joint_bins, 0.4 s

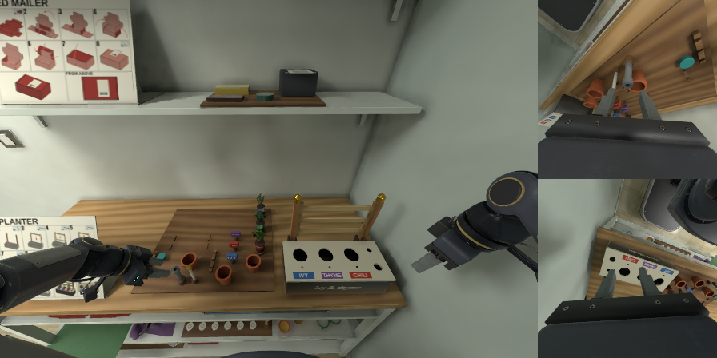R joints 13 -21 -3 105 -14 84 -42, 274 -358 333, 15 7 -99, -43 90 0, 41. L joints 4 4 -35 119 24 45 -102, 363 340 149, 35 -36 -87, 71 71 -1, 43. Torso joints 550. Base. Camera 59 -1 720, 81 -1 -59, -1 -100 0

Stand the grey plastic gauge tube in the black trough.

128 128 128 128 128 128 128 96 128 131 129 129 132 125 125 100 128 128 128 128
